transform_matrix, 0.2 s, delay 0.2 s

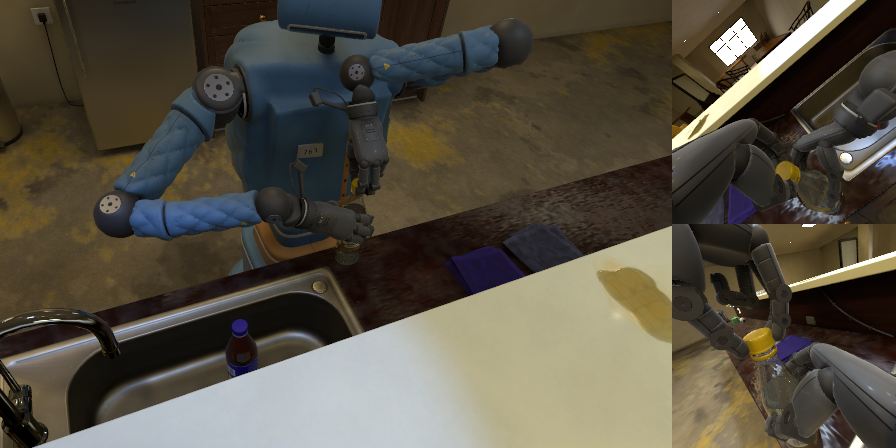R 359 -26 139, -46 66 -59, 82 57 0, 50, tips 16 13 123, 26 78 124, 6 80 125, -15 76 121. L 359 -29 237, 0 0 -100, -100 3 0, 22, tips 16 -27 123, 25 -66 124, 6 -66 124, -14 -43 57. Camera 1040 -462 923, -61 35 -71, 41 91 10
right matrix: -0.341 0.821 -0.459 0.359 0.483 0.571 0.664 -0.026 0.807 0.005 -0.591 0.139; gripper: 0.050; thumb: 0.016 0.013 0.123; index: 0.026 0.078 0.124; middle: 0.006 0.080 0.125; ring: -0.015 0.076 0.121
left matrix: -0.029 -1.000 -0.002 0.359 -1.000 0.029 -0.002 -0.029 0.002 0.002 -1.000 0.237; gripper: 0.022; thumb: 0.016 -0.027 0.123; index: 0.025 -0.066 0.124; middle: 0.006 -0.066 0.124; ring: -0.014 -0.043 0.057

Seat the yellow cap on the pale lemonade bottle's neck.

right matrix: -0.338 0.820 -0.462 0.359 0.483 0.572 0.663 -0.026 0.808 0.001 -0.589 0.139; gripper: 0.035; thumb: 0.019 0.040 0.118; index: 0.026 0.063 0.122; middle: 0.006 0.072 0.123; ring: -0.015 0.073 0.120
left matrix: -0.740 -0.672 -0.006 0.357 -0.672 0.740 -0.002 -0.028 0.006 0.002 -1.000 0.235; gripper: 0.007; thumb: 0.020 -0.054 0.114; index: 0.024 -0.050 0.120; middle: 0.006 -0.052 0.118; ring: -0.013 -0.043 0.057
